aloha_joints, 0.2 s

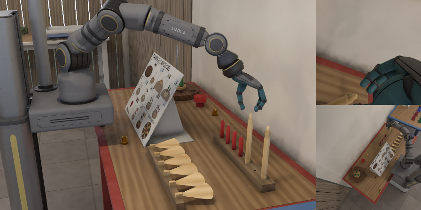R joints 59 50 36 69 -35 33 10, 555 -355 217, 0 0 -100, 87 -50 0, 26, tips 13 20 104, 20 59 105, 5 59 105. Torso joints 595. Base. Camera 50 -1289 594, 22 92 -34, 97 -24 -2
[1.033, 0.872, 0.621, 1.197, -0.607, 0.584, 0.179, 0.33, 0.013, 0.020, 0.104, 0.020, 0.059, 0.105, 0.005, 0.059, 0.105, 0.595, 0.000, 0.000, 0.000]

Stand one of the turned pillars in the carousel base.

[1.007, 0.923, 0.592, 1.174, -0.622, 0.549, 0.188, 0.33, 0.013, 0.020, 0.104, 0.020, 0.059, 0.105, 0.005, 0.059, 0.105, 0.595, 0.000, 0.000, 0.000]
